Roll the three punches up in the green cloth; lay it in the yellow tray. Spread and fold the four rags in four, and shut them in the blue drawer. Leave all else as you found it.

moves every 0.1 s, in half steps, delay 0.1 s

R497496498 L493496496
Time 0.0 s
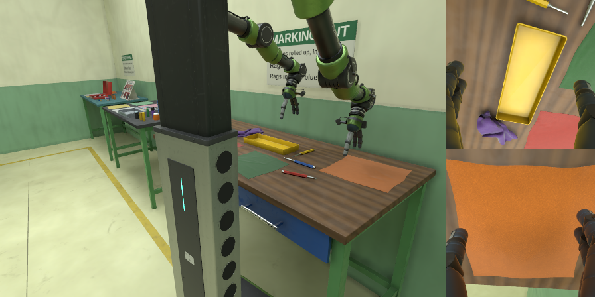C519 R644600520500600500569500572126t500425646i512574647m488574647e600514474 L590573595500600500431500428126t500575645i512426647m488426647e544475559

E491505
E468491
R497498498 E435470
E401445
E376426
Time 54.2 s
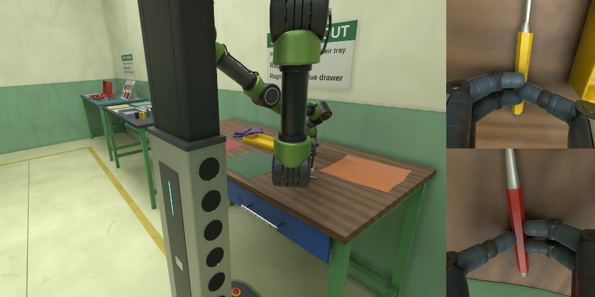C519 R579623506500600500444500417007t500487628i512511630m488511630e547571407 L612619574500600500443500582000t500506629i512496630m488496630e547536525

R499498499t500502499i500499499
Rt500501500i500499500m500499500
R499496499t500499500i500501500m500501500
Rt500498500i500502500m500503500
Rt500497500i500504500m500504500
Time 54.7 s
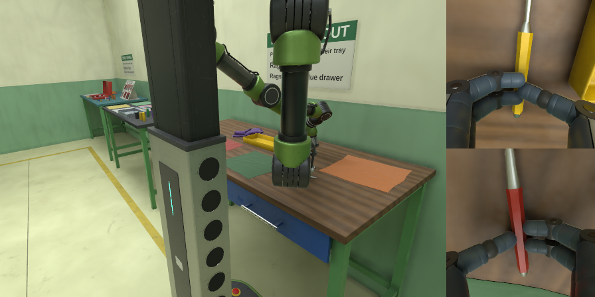C519 R579622506500600500444500417008t500486629i512511630m488511631e547571407 L612619574500600500443500582000t500506629i512496630m488496630e547536525

Rt500497500i500503500
Rt500498500i500503500m500503500
Rt500499501i500502500
Rt500497501i500504500m500504500
R499492499t500497501i500504500
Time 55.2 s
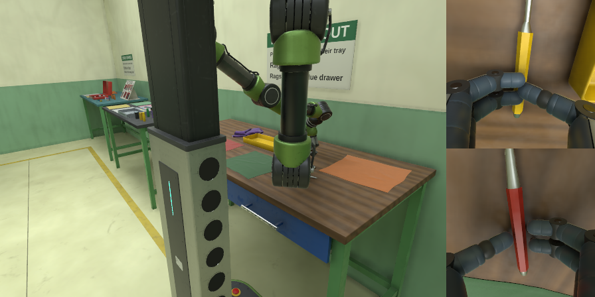C519 R579622506500600500444500417016t500483629i512516630m488516631e547571407 L612619574500600500443500582000t500506629i512496630m488496630e547536525

R499480499t500497500
R499464499
R497450500t500499500
R497446500
R499448499
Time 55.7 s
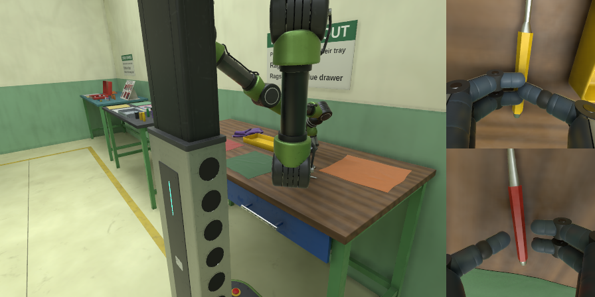C519 R579616506500600500444500417021t500480629i512519631m488519631e547571408 L612619574500600500443500582000t500506629i512496630m488496630e547536525

R499464499
hold
hold
hold
hold
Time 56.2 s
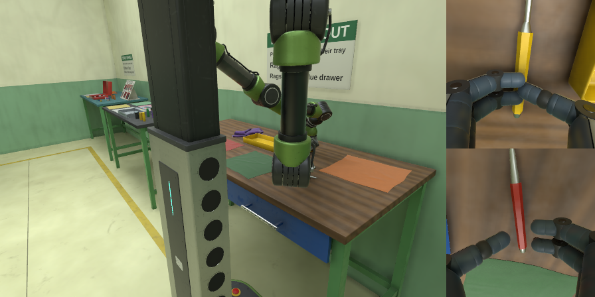C519 R579611506500600500444500417021t500480629i512519631m488519631e547571409 L612619574500600500443500582000t500506629i512496630m488496630e547536525

hold
Rt500508506i500498505m500496503
Rt500525511i500494516m500495516
Rt500541508i500491522m500492522
Rt500550496i500493519m500494519
Rt500540489i500492509m500492509
Rm500492502
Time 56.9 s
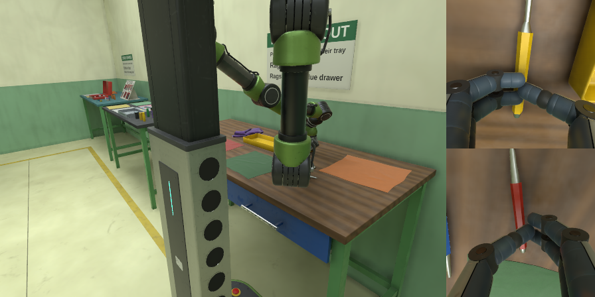C519 R579611506500600500444500417000t500518643i512520656m488520655e547571409 L612619574500600500443500582000t500506629i512496630m488496630e547536525

hold
Rt500518487i500487498
Rt500517487i500487499m500487499
Rm500488499
Ri500488499m500488499
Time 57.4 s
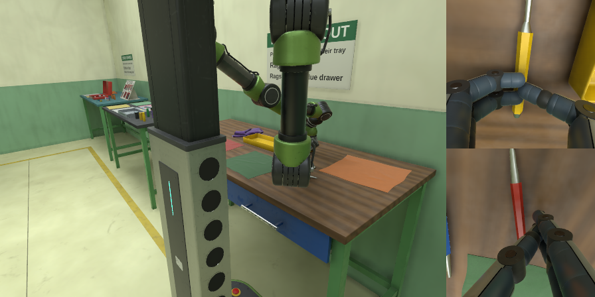C519 R579611506500600500444500417000t500522643i512524658m488524658e547571409 L612619574500600500443500582000t500506629i512496630m488496630e547536525

Rt500517486i500491499m500492499
Ri500492499m500491499
Rt500517485i500491499
Rt500518484
Rt500520482
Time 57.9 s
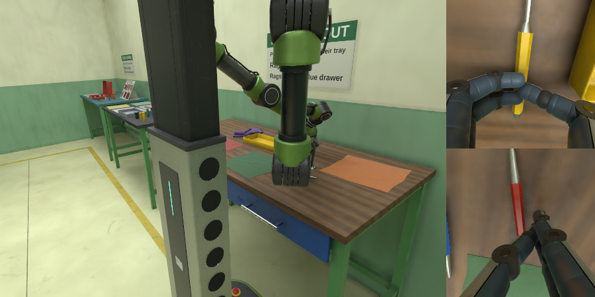C519 R579611506500600500444500417000t500520643i512524658m488523658e547571409 L612619574500600500443500582000t500506629i512496630m488496630e547536525

Rt500516486
Rt500516485
Rt500518484i500492499m500492499
hold
Rt500519484i500494499m500494499
Rt500518483
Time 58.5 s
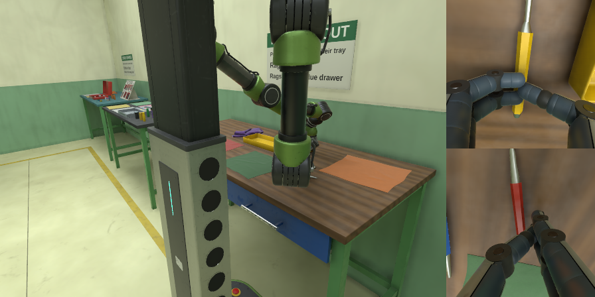C519 R579611506500600500444500417000t500518643i512522658m488522658e547571409 L612619574500600500443500582000t500506629i512496630m488496630e547536525

hold
hold
Rt500519483i500495500
Rm500496500
Rt500519482i500496500
Rt500518483
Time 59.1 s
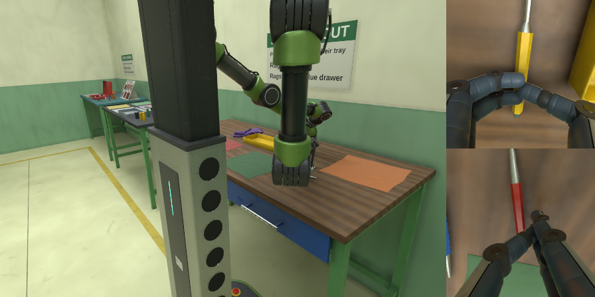C519 R579611506500600500444500417000t500518641i512522658m488522658e547571409 L612619574500600500443500582000t500506629i512496630m488496630e547536525

Rt500517483
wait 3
Rt500517484i500496500
hold
Rt500517485
hold
Rt500516486i500497500m500496500
Ri500498500
Ri500497500
Rt500515487i500495500m500496500
Ri500496500m500497500
Rt500515488
Ri500495500m500495500
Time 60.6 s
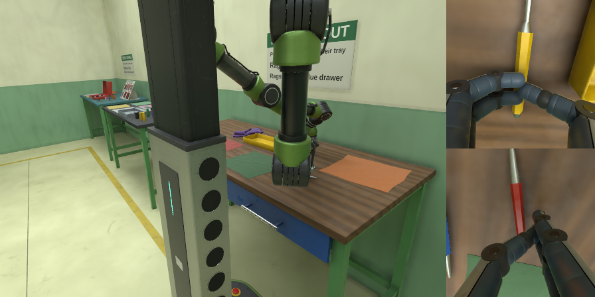C519 R579611506500600500444500417000t500520640i512523658m488523658e547571409 L612619574500600500443500582000t500506629i512496630m488496630e547536525

Ri500497500m500496500
Rt500514489
Ri500495499m500495499
Ri500496499m500496499
Ri500496499
Rt500513490i500493498m500493498
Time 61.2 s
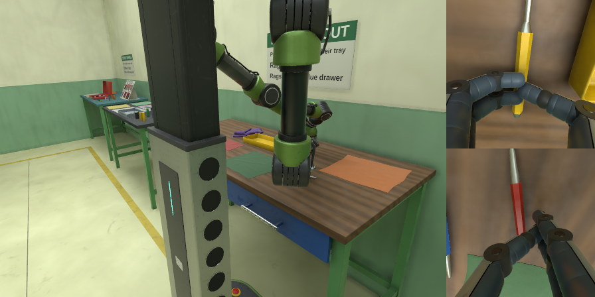C519 R579611506500600500444500417000t500521639i512524657m488523657e547571409 L612619574500600500443500582000t500506629i512496630m488496630e547536525

Ri500492498m500492498
hold
Rm500491498
Ri500489498m500493499
Rt500512490i500493499m500490498
Ri500489498m500494500
Ri500493500m500490498
Rt500512489i500489499m500490499
Ri500493500m500492499
Rt500512489m500495500
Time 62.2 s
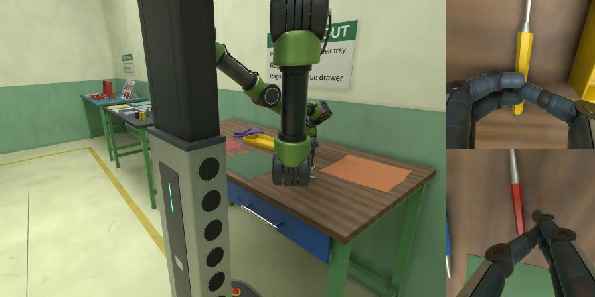C519 R579611506500600500444500417000t500522639i512522657m488521657e547571409 L612619574500600500443500582000t500506629i512496630m488496630e547536525

Ri500493499m500493499
Rm500493499
Rm500494499
Rt500512490i500493498m500494499
hold
Ri500493498m500493498
R500498500i500490498
R499496507506502497500t500512491i500494499m500492498
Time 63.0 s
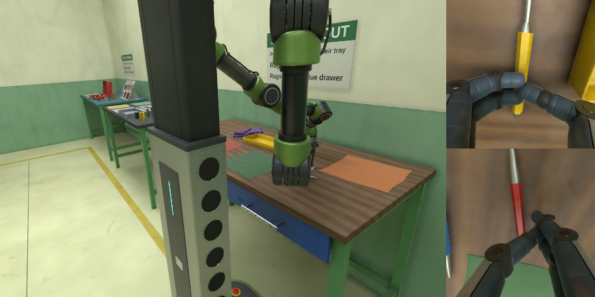C519 R579611506500600500444500417000t500522639i512521656m488520656e547571409 L612619574500600500443500582000t500506629i512496630m488496630e547536525

R501494517510504492500m500495499
R500492533518506486500i500494500 Lt500501500i500499500m500499500
R501490547525508482500t500512490 Lt500503500i500497500m500496500
R500488559533510478500t500511490i500489499m500494500 Lt500509501i500490500m500490500
R502486566537512477500i500491499 Lt500504501i500495500m500495500
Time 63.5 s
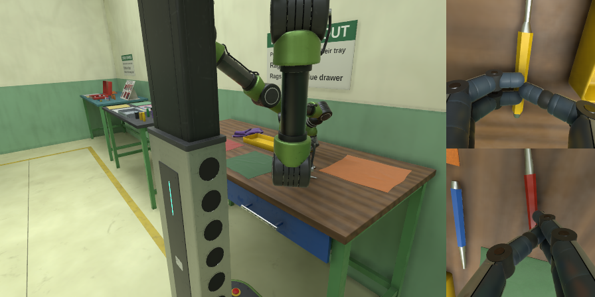C519 R580610513509599512441515421000t500523639i512523657m488522656e547571408 L612619574500600500443500582000t500509629i512493630m488493630e547536525

R502486569538510475500i500492499 Lt500510501i500489501m500490501
R504486571541510475500m500491499 Lt500504500i500496500m500496500
R502488572540508477500i500492498m500492499 Lt500508500i500492500m500492500
R504490573540506479500t500512491 Lt500503500i500497500m500496500
R510492576537504482500i500492498m500493498 Lt500504500i500495500m500495500
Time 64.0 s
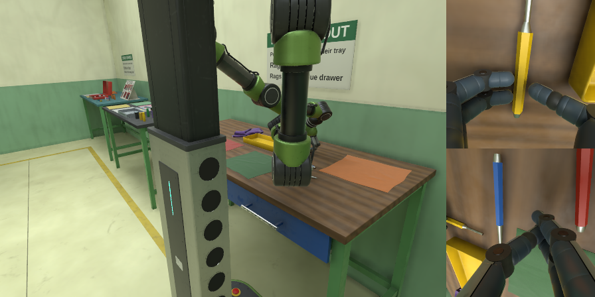C519 R581607528525590536440544433000t500523639i512522656m488522657e547571410 L612619574500600500443500582019t500519630i512483630m488483631e547536525

R515496578533504484500i500494499
R518500581532504486500t500511491m500492498 Li500498500
R521502584530504487500m500494499
R521504584531502490500i500493500
R521502584531502490500t500511490i500492500m500494500
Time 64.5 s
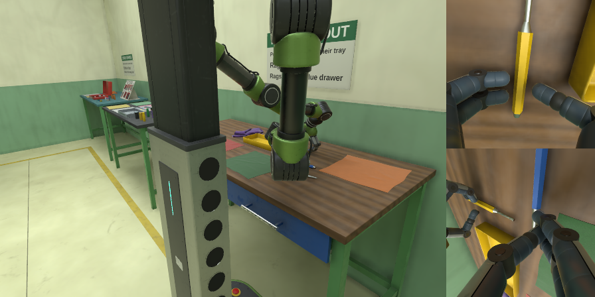C519 R585607544535577553444563446000t500524639i512523657m488522656e548571419 L612619574500600500443500582024t500521630i512480630m488480631e547536525

R521502581529500491500
R519502574528500490500i500491499
R516500560522500493500t500511491i500492498m500491498
R511500545517500493500t500511491i500492498m500492498
R506498527511500497500m500492498
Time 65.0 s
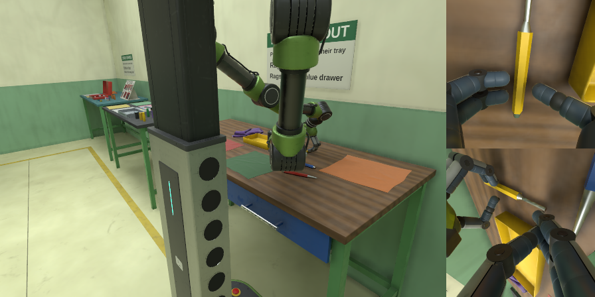C519 R589608559539565565447574458000t500523639i512523657m488521656e549568430 L612620574500600500443500582024t500521630i512480630m488480631e547536525

Ri500493498m500494499
Ri500489497
R500498500i500488497m500494499
Ri500494499
Rt500510492i500494500
Rm500494498
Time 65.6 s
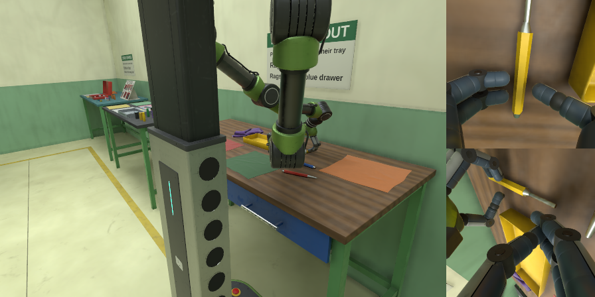C519 R589607561539563567448575460000t500524639i512523656m488522656e549568432 L612620574500600500443500582024t500521630i512480630m488480631e547536525

R501504499i500493500 L497502497
R503510500500498500500t500510492 L497508497
R506514503m500494499 L498512496
R506514503i500490498m500494500 L498514496
R504510501
Rt500510493
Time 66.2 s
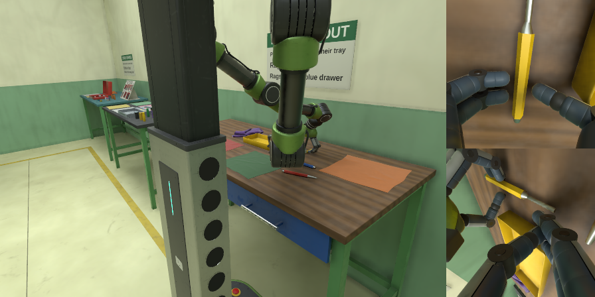C519 R590610561539563567448575460000t500524639i512522656m488522656e550568433 L612622574500600500443500582024t500521630i512480630m488480631e549534526

Ri500493498m500493500
R499498499t500509492i500493499
Rt500509492i500493499m500488499
Rm500492499
Ri500493500m500492499
R499500499
R499502499t500510493i500489498m500492498
R499504499i500491499
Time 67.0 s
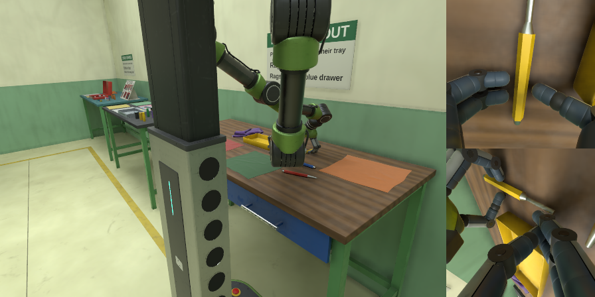C519 R590611562539563567448575460000t500524639i512523657m488522657e550568433 L612622573500600500443500582024t500521630i512480630m488480631e549534526

R499504499m500492498
R500504497i500493499m500493499
R500504497t500509492i500491499m500493499
R500504497i500491498
R499506499i500491498m500493500
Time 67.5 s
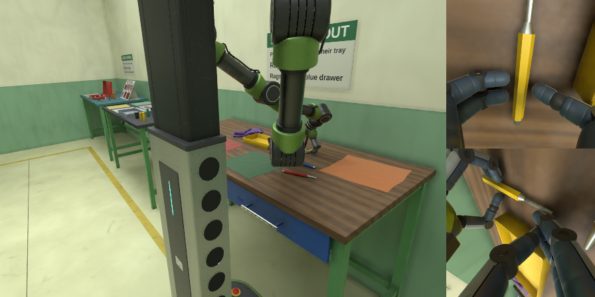C519 R590611562539563567448575460000t500524639i512523657m488522656e550567433 L612622573500600500443500582024t500521630i512480630m488480631e549534526

R499506499
R499506499i500490498m500489498
R500506497i500494499m500492499
Ri500494500m500492498
R500504497m500491498
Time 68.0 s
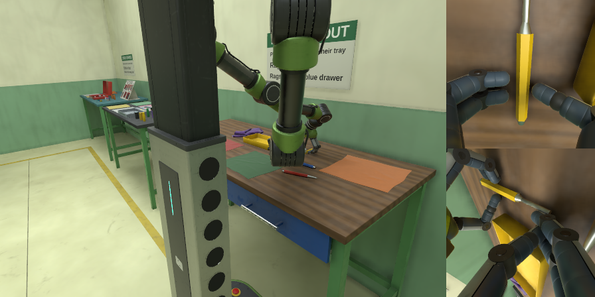C519 R590613561539563567448575460000t500524639i512522656m488522657e550567434 L612622574500600500443500582024t500521630i512480630m488480631e549534526

R499504499i500489499
Rt500510493i500490499m500490497
Ri500492499m500494499
Rt500510493
Ri500493498m500494500
Rt500509493
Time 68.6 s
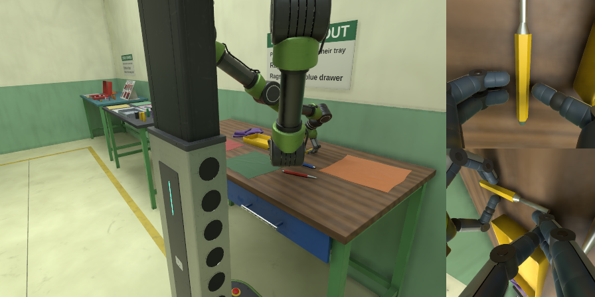C519 R590614561539563567448575460000t500524640i512523657m488522656e550567434 L612622573500600500443500582024t500521630i512480630m488480631e549534526

Ri500491498m500493500
Ri500493499m500489499
R499494499m500492499
R499490499 L499498499
R500486497i500493500 L499500499
R500484497i500492500m500492498
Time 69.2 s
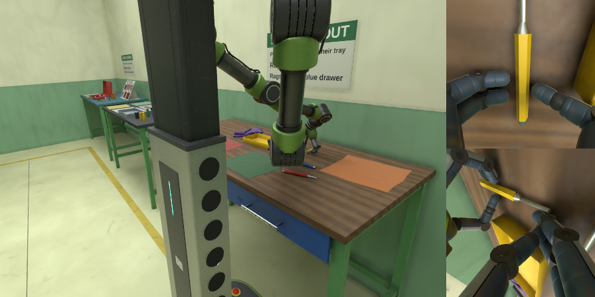C519 R590613562539563567448575460000t500525639i512523657m488523657e550567434 L612622574500600500443500582024t500521630i512480630m488480631e549533526

R499484499494506497500t500509494m500491498
R499486501490514493500m500491497 L497498497
R496488504485522489500i500491499m500489497
R497494506481528485500i500491498m500493499
R497494506479530484500m500494500
